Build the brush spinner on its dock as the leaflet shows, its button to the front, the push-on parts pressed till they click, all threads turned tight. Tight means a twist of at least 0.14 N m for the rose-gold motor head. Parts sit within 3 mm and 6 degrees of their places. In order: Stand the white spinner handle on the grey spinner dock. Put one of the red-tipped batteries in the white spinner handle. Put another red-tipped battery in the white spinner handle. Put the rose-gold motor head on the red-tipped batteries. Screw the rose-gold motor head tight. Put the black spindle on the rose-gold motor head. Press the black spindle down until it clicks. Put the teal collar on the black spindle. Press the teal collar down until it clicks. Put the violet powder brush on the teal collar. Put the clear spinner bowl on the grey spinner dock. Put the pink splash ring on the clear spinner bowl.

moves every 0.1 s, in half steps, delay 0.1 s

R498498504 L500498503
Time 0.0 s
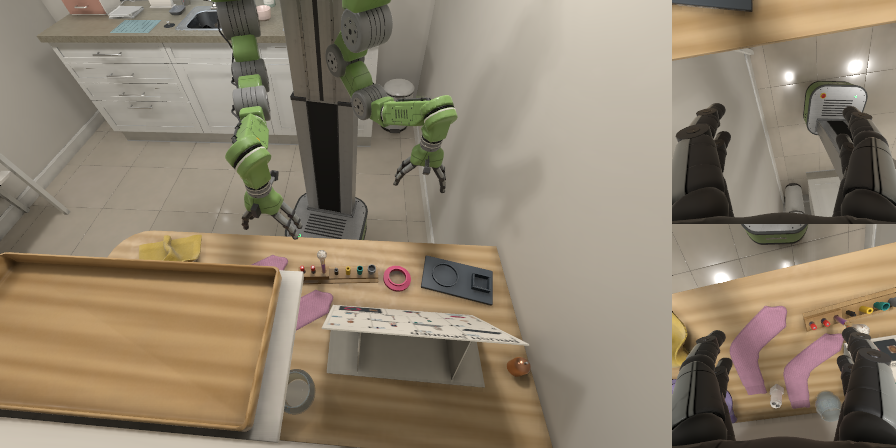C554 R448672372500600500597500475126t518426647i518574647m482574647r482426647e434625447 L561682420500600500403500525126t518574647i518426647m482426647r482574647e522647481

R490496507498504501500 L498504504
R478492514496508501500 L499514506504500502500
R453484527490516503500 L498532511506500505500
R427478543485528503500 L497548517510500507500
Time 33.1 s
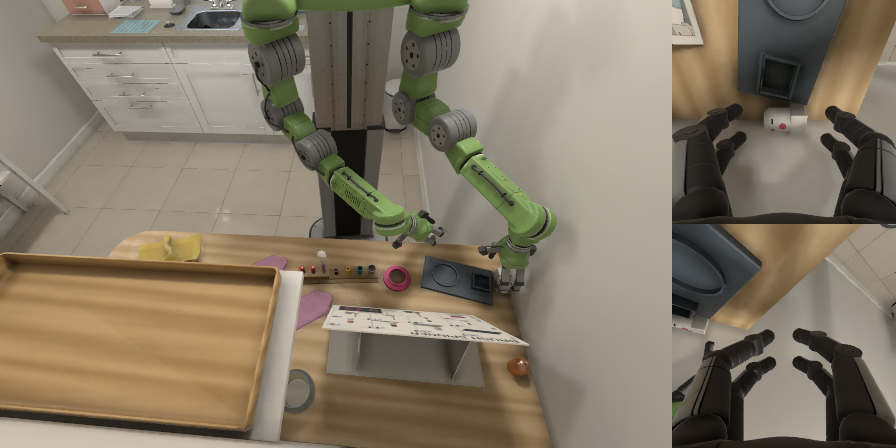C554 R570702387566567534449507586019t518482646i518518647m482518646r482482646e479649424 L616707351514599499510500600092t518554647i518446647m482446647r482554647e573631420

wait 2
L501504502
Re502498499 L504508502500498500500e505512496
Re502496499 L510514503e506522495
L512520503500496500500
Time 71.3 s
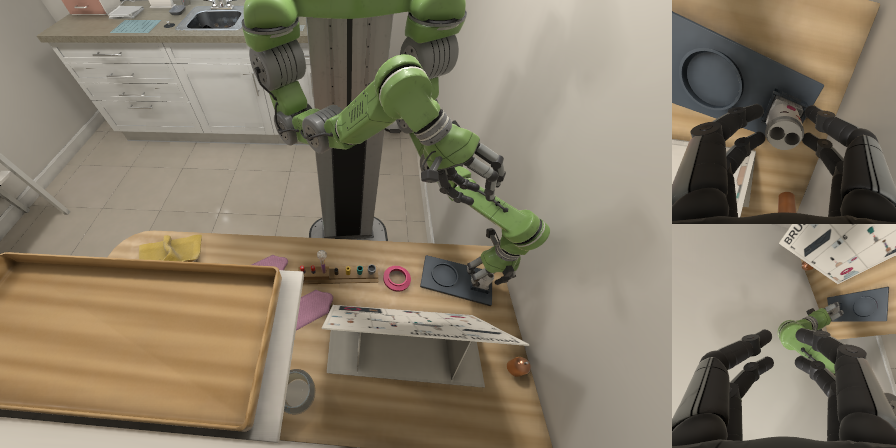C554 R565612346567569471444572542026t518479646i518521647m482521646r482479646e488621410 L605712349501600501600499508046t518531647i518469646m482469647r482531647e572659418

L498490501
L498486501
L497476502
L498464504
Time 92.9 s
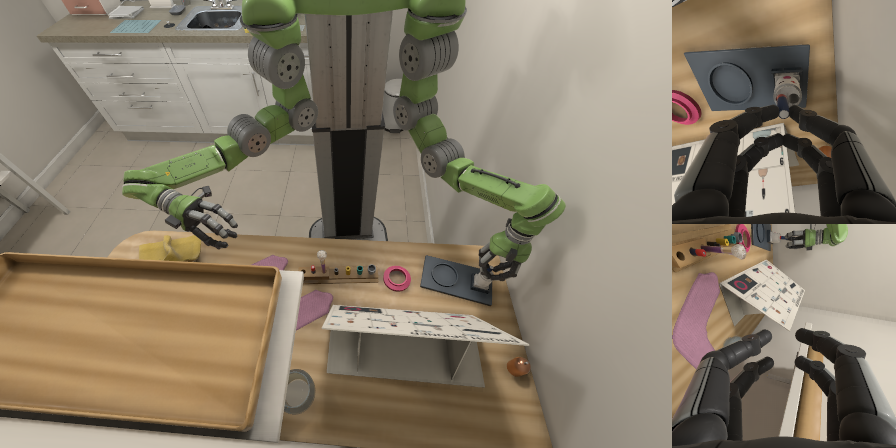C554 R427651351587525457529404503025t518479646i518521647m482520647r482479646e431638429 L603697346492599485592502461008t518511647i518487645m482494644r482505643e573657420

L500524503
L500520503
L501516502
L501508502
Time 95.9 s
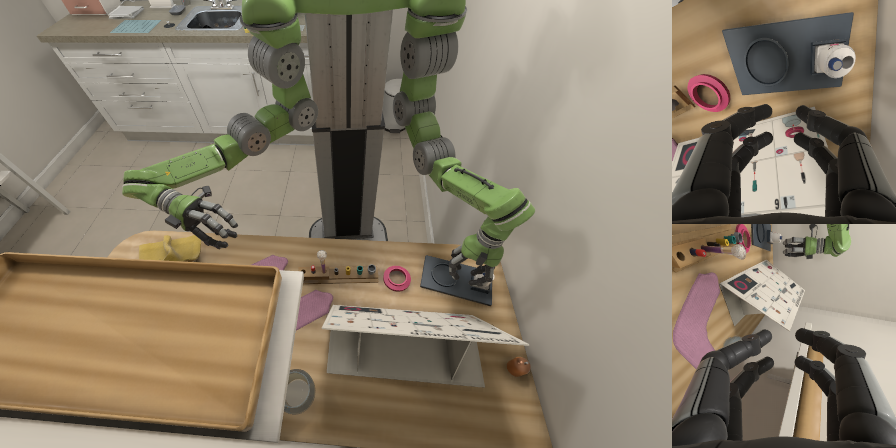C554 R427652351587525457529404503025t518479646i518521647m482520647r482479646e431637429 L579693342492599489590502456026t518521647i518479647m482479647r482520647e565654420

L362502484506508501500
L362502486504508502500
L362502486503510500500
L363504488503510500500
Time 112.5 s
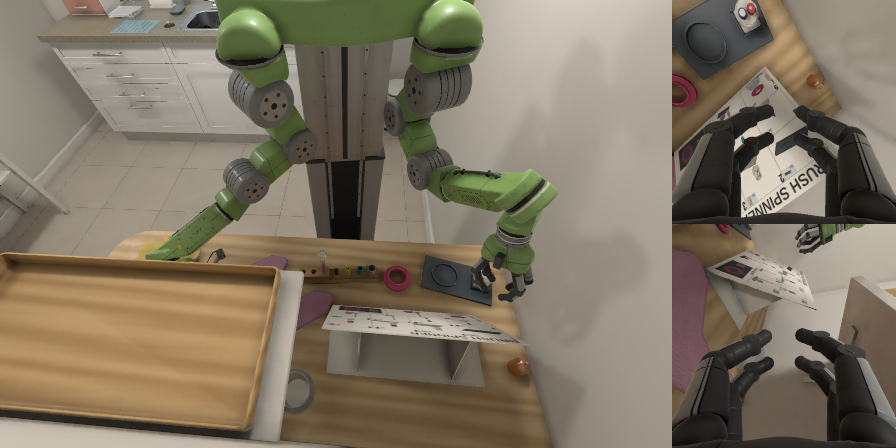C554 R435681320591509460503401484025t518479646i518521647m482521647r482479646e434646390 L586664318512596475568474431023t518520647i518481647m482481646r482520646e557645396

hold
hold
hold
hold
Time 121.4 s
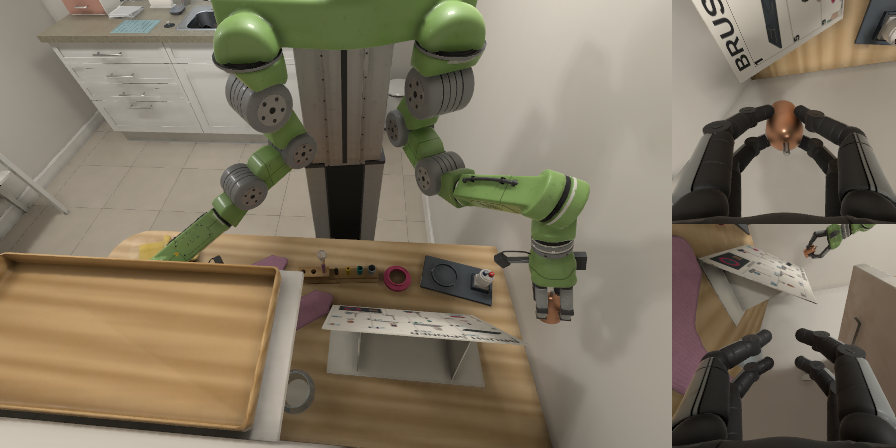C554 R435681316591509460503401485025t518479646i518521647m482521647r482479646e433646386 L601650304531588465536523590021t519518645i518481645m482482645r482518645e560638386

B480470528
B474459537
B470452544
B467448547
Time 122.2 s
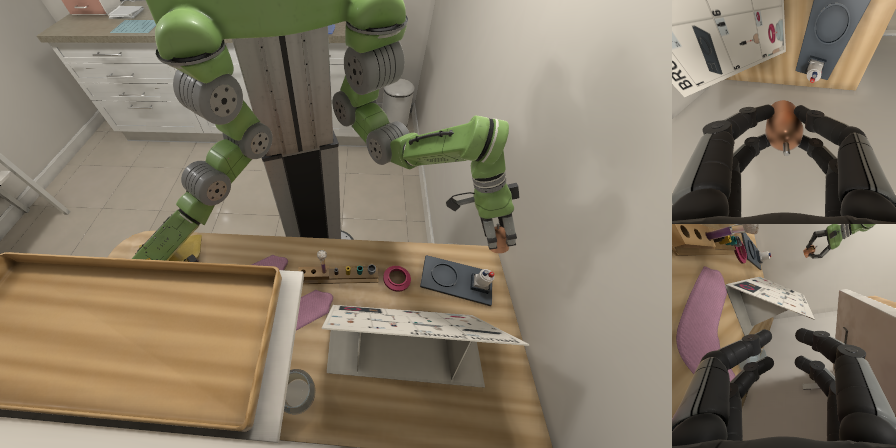C554 R422681322598508481506401486025t518479646i518521647m482521647r482479646e408646389 L587649347538588472515524596021t519518645i518481645m482482645r482518645e532638415

B488482518
hold
hold
hold
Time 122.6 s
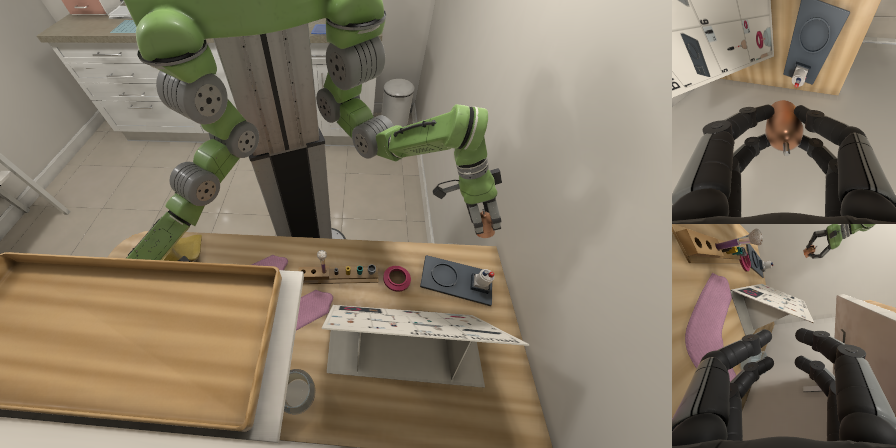C554 R420681323599508486506401486025t518479646i518521647m482521647r482479646e401646389 L583649354540588474511524597021t519518645i518481645m482482645r482518645e523638422

Li501521491m501520492r501480492
Li501521491m501520492r501480492
Li501521491m501520492r501480492
Li501521491m501520492r501481492
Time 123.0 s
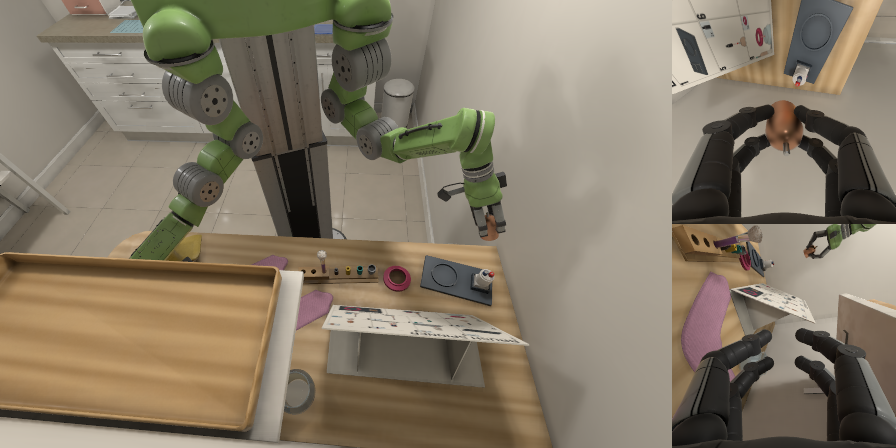C554 R421681322599509486507401486025t518479646i518521647m482521647r482479646e401646389 L585650354539588474511523597021t519518645i518481645m482482645r482518645e523638422

Li501521491m501520492r501481492
Li501521491m501520492r501480492
Li501521491m501520492r501481492
Li501521491m501520492r501481492
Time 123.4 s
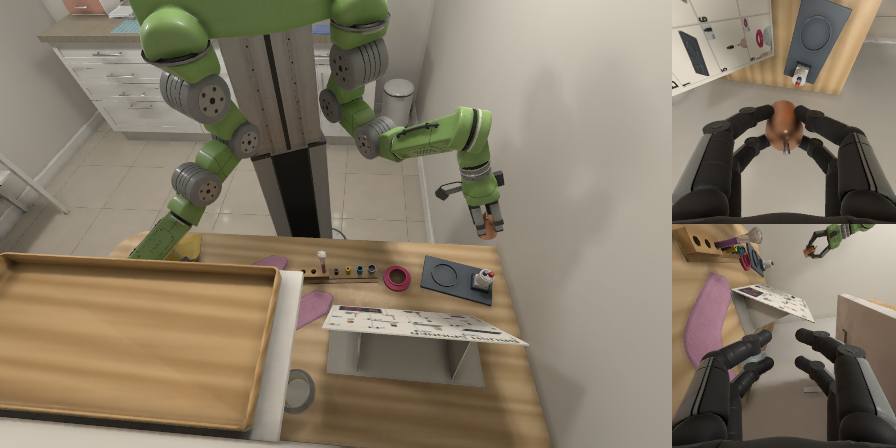C554 R421681322599509486507401486025t518479646i518521647m482521647r482479646e401646389 L584650354539588474511523597021t519518645i518481645m482482645r482518645e523638422

R500504503 L498504504i501521491m501520492r501481492
R498514504e500516500 L498514504i501521491m501520492r501481492e500516500
R498522504e500526500 L500522503i502521491m502520492r502481492e502524499
R500518503e500522500 L500518503i502521491m502520492r502481492e502520499
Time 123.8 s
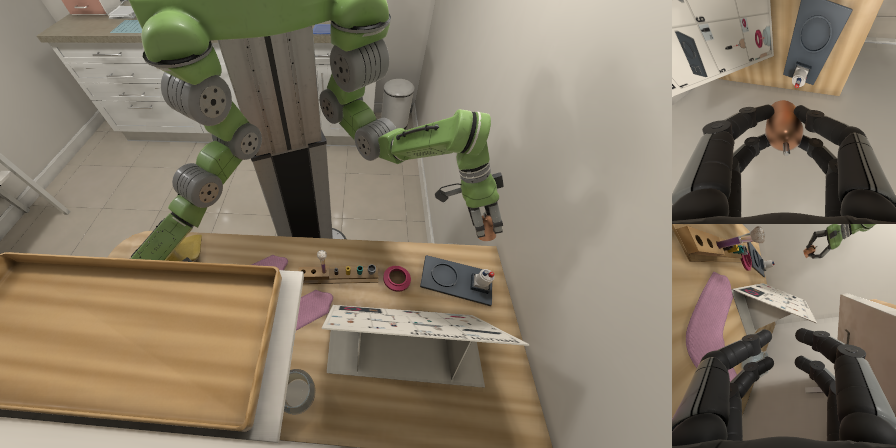C554 R421683323599509486507401486025t518479646i518521647m482521647r482479646e401647389 L584652354539588474511523597021t519518645i518481645m482482645r482518645e523639422

R500506500 Li502521491m502520492r502481492
Li502521491m502520492r502481492
Li502521491m502520492r502481492
Li502521491m502520492r502481492
Li502521491m502520492r502481492
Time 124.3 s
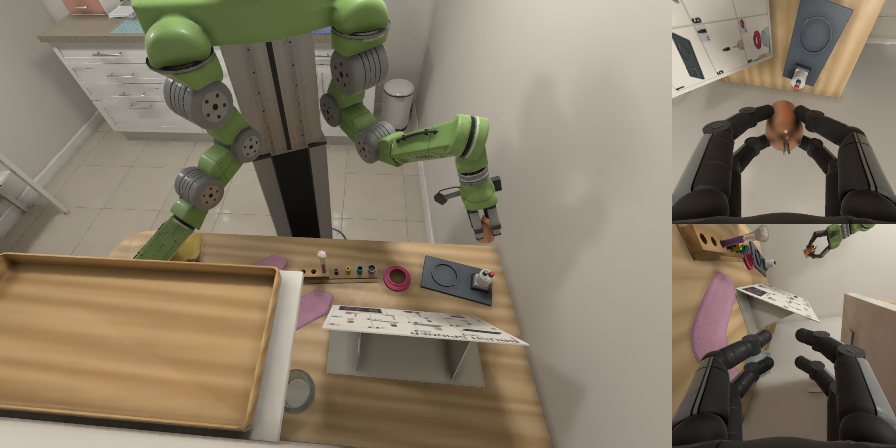C554 R421685322599509486507401486025t518479646i518521647m482521647r482479646e401650389 L584654354539588474511523597021t519518645i518481645m482482645r482518645e523642422

L503504500503502500500i502521491m502520492r502481492
L512514496507504503500i502521491m502520492r502481492e511506485
Re500502500 L524532492513510508500i502521491m502520492r502481492e528514470
L538556487521520512500i502521491m502520492r502481492
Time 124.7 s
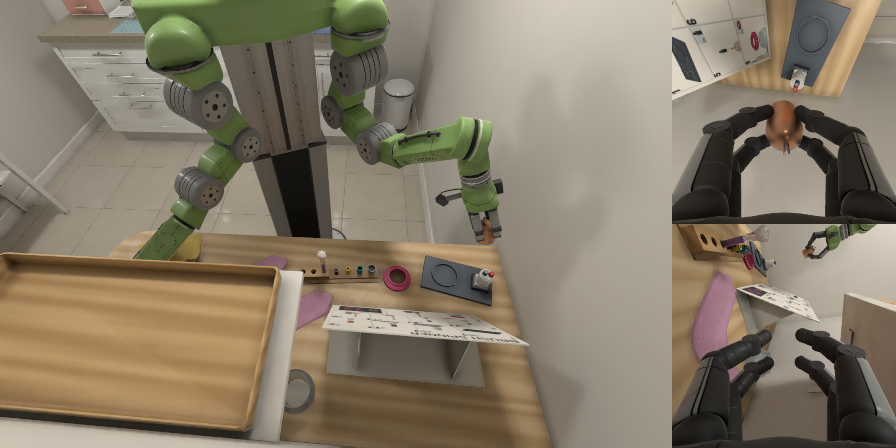C554 R420685322599509486507401486025t518479646i518521647m482521647r482479646e401650389 L586656353538590476513520597021t519518645i518481645m482482645r482518645e524642421

L553576484528528514500i502521491m502520492r502481492
L563596484533536518500i502521491m502520492r502481492
L562604487532538521500i502521491m502520492r502481492
L556602489528536522500i502521491m502520492r502481492
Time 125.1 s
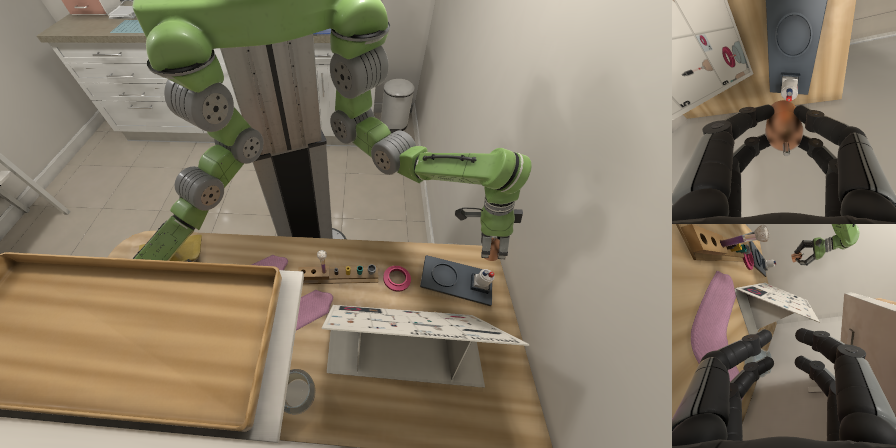C554 R421685322599509486507401486025t518479646i518521647m482521647r482479646e401650389 L596674350522597490533502595021t519518645i518481645m482482645r482518645e534643412

L544588493522530516500i502521491m502520492r502481492
L529568496515522511500i502521491m502520492r502481492
L517546500509512506500i502521491m502520492r502481492
L506526501i502521491m502520492r502481492
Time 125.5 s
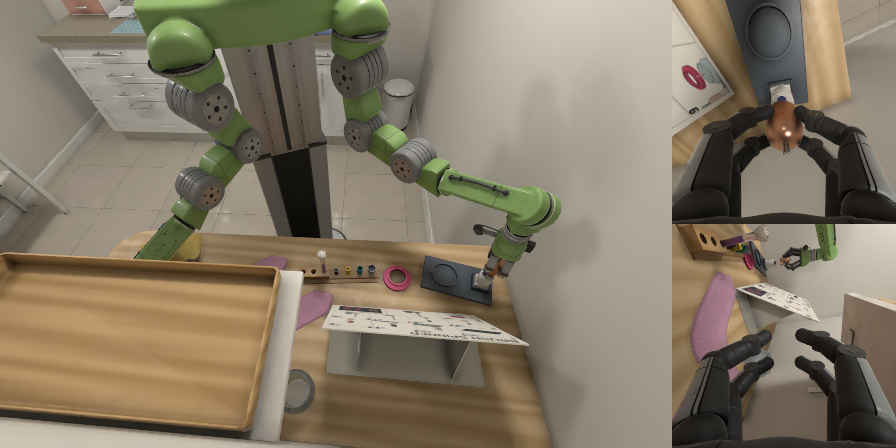C554 R421685322599509486507401486025t518479646i518521647m482521647r482479646e401650389 L605691349509600502550493586021t519518645i518481645m482482645r482518645e546642403

L500512503i502521491m502520492r502481492
Lt499489496i502519493m502517494r502483494
Lt499492497i502514495m502512496r502488496
Li502514495m502513495r502488495
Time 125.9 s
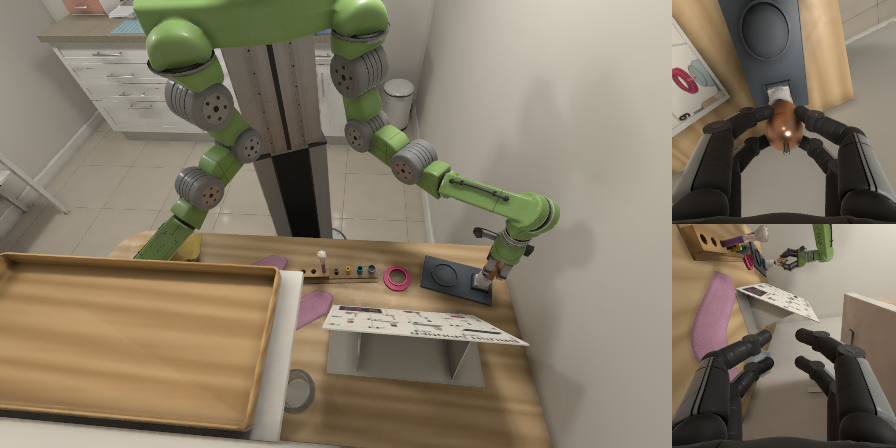C554 R421685322599509486507401486025t518479646i518521647m482521647r482479646e401650389 L605694349509600503551493586021t519518645i518481646m482482645r482519645e547643402

Li502514495m502513495r502487495
Li502514495m502513495r502487495
Li502514495m502513495r502487495
Li502514495m502513495r502487495
Li502514495m502513495r502487495
Li502514495m502513495r502487495
Li502514495m502513495r502487495
Li502514495m502513495r502487495
Li502514495m502513495r502487495
Li502514495m502513495r502487495
L498500501i502514495m502513495r502487495
L498504501498500501500i502514495m502513495r502487495
L498506501i502514495m502513495r502487495
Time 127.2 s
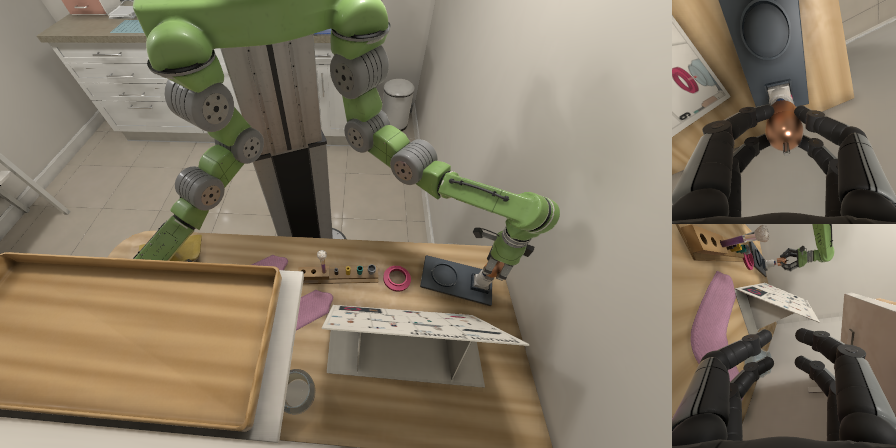C554 R421685322599509486507401486025t518479646i518521647m482521647r482479646e401650389 L605694349509600503551493586021t518518645i518481646m482482645r482519645e547643402

L500508503i502514495m502513495r502487495
L500508503i502514495m502513495r502487495
L500508503i502514495m502513495r502487495
L498508501t499489496i502517494m502515494r502485494
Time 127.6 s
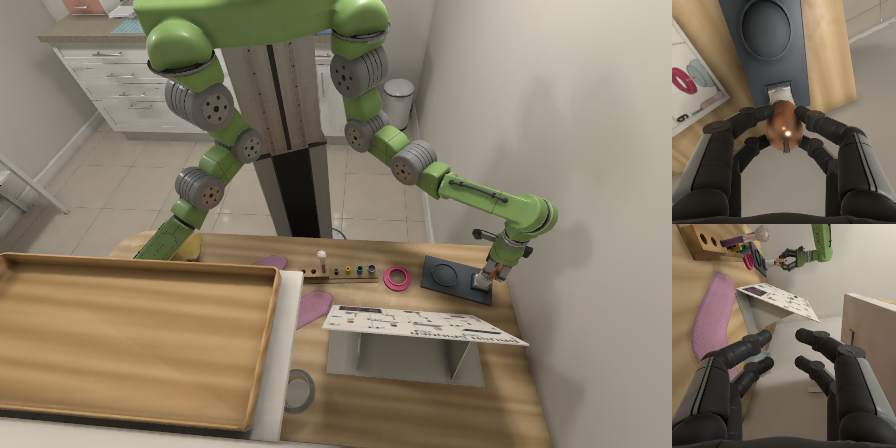C554 R421685322599509486507401486025t518479646i518521647m482521647r482479646e401650389 L605696349509600502551494586021t518518645i518481646m482482645r482519645e547644402

L497508502t499488495i502519492m502518493r502482493
L498508501t499486495i502521491m502520492r502480492
L500508503i502521491m502520492r502480492
L500508503i502521491m502520492r502481492
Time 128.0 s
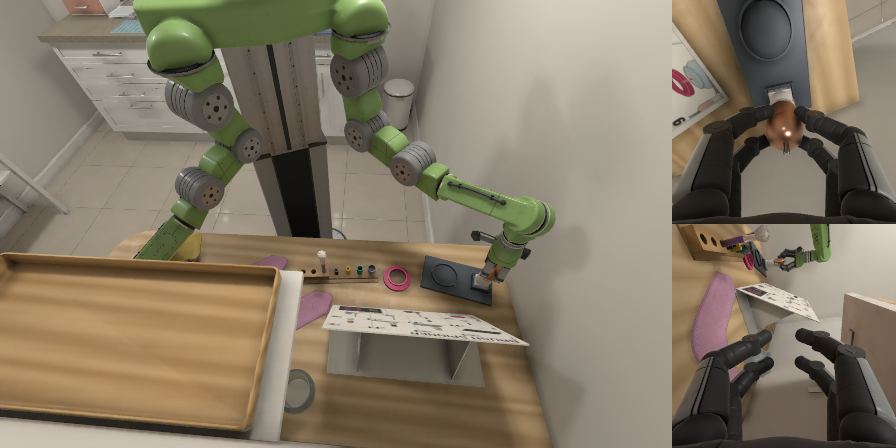C554 R421685322599509486507401486025t518479646i518521647m482521647r482479646e401650389 L605698349509600502551494586021t518518645i518481646m482482645r482518645e546645403

L500508503i502521491m502520491r502481492
L498506501i502521491m502520491r502481492
Li502521491m502520491r502481492
Li502521491m502520492r502481492
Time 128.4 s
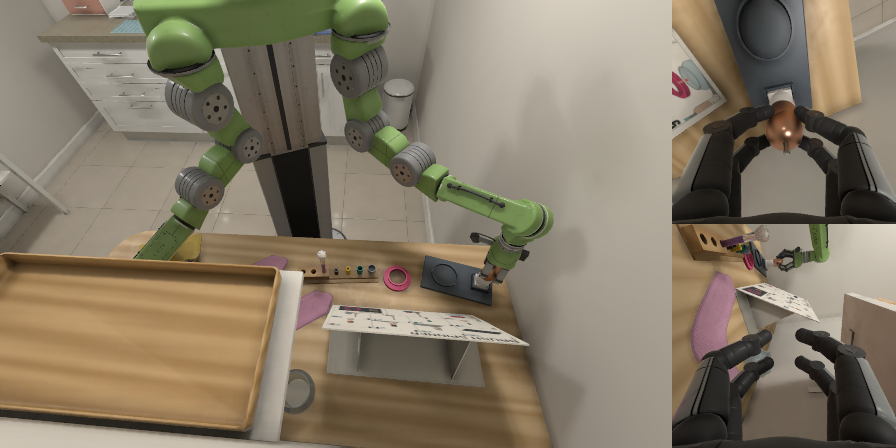C554 R421685322599509486507401486025t518479646i518521647m482521647r482479646e401650389 L605700349509600502551494586021t518518646i518481645m482482645r482518645e546646403

Li502521491m502519492r502481492
Li502521491m502519492r502481492
L500500503498510501500t499486494i503521491m503519492r503481492
L500500503498530501500i503521491m503519492r503481492
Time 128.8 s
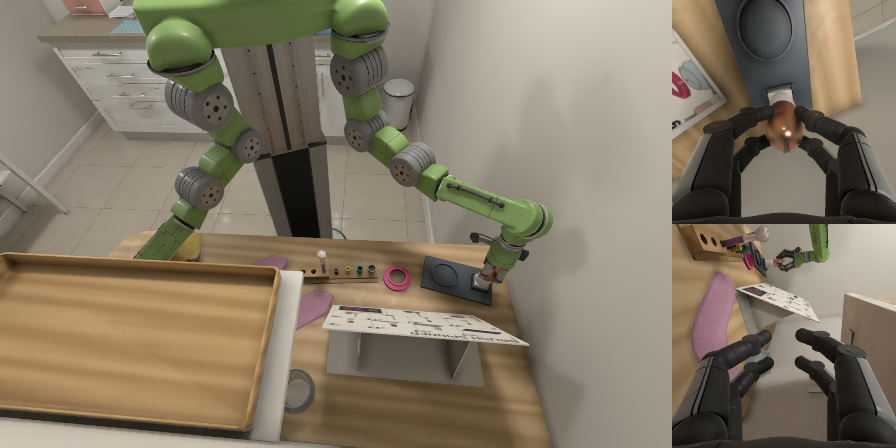C554 R421685322599509486507401486025t518479646i518521647m482521647r482479646e401650389 L605700349509600502551494586020t518518646i518482645m482482645r482518645e546646403

L500500503500556500500i503521491m503519492r503481492
L500502503500582500500i503521491m503520492r503481492
L500502503500600500500i503521491m503520492r503481492
L500502503500606500500i503521491m503520492r503481492
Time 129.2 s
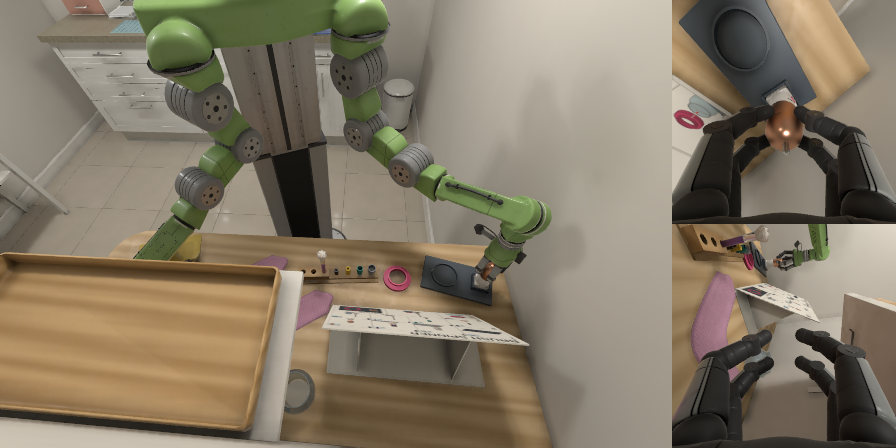C554 R421685322599509486507401486025t518479646i518521647m482521647r482479646e401650389 L605700349508600498584494553020t518518645i518482645m482482645r482518645e546648404

L501502502500606500500i503521491m503519492r503481492
L501502502498606501500i503521491m503519492r503481492
L501502502498606501500i503521491m503520492r503481492
L501502502500608500500i503521491m503520492r503481492
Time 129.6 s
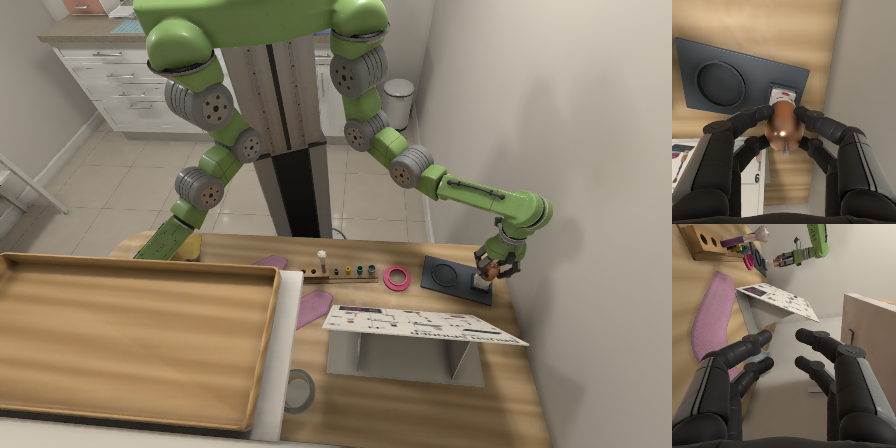C554 R421685322599509486507401486025t518479646i518521647m482521647r482479646e401650389 L605700349504600492598495479020t518518645i518481645m482482645r482518645e547651406

L501502502500608500500i503521491m503520492r503481492
L500502500500606500500i503521491m503520492r503481492
L500502500500596500500i503521491m503520492r503481492
L500502500500576500500i503521491m503520492r503481493
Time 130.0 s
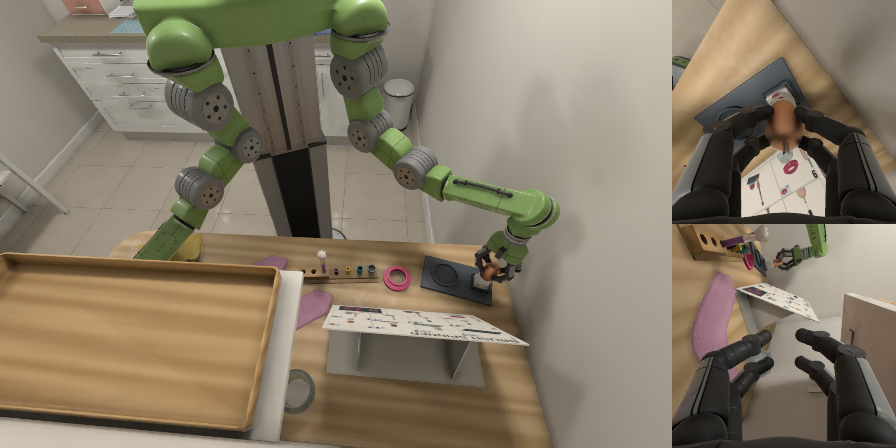C554 R421685322599509486507401486025t518479646i518521647m482521647r482479646e401650389 L605700349497600492556495417020t518518645i518481645m482482645r482518645e550651405

L500502500500550500500i503521491m503520492r503481493
L500502500500524500500i503521491m503520492r503481493
Li503521491m503520492r503481492
Li503521491m503520492r503481492
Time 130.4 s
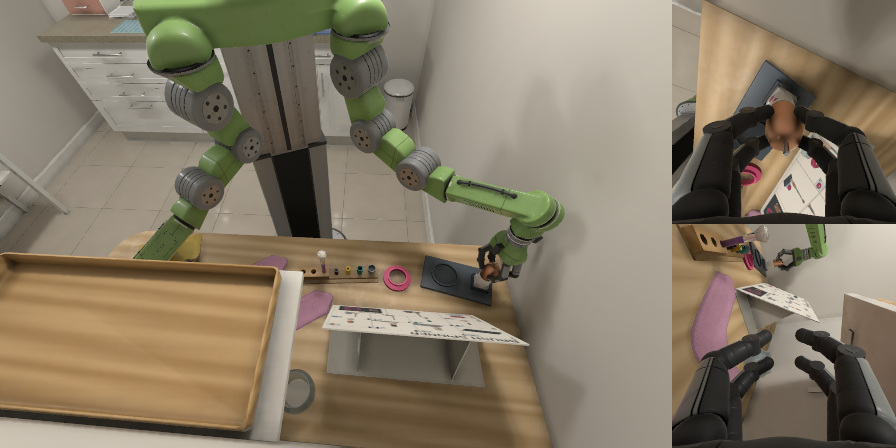C554 R421685322599509486507401486025t518479646i518521647m482521647r482479646e401650389 L605700349495600493527495404020t518518645i518481645m482482645r482518645e551651403

Li503521491m503520492r503481493
L500498500500500500500i503521491m503520492r503481493
Li503521491m503520492r503481493
Li503521491m503520492r503481492
L500500503i503521491m503520492r503481492
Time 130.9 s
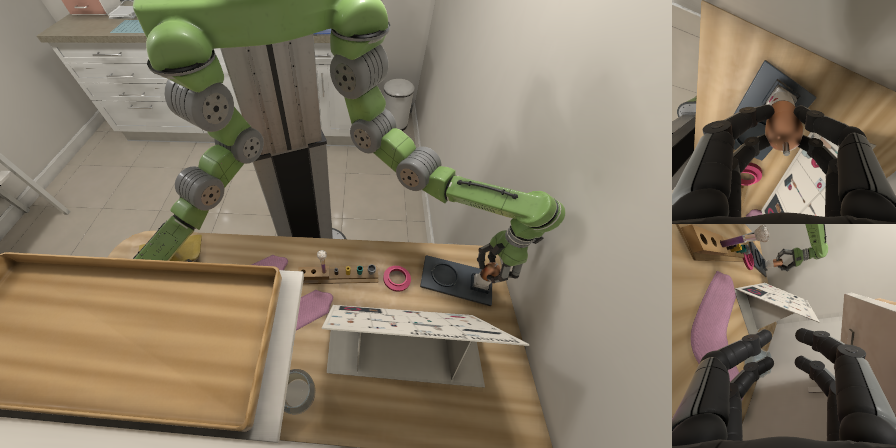C554 R421685322599509486507401486025t518479646i518521647m482521647r482479646e401650389 L605700349495600494527495404020t518518645i518481645m482482645r482518645e552651403

L500498503i503521491m503520492r503481492
Li503521491m503520492r503481492
Li503521491m503520492r503481492
Li503521491m503520492r503481492
L498498501i503521491m503520492r503481492
Lt499492497i502512496m502511496r502489496
Lt500499500i500501500m500501500r500499500
Lt500501500i500499500m500499500r500501500
Lt500501500i500499500m500499500r500501500
Lt500502500i500499500m500499500r500502500
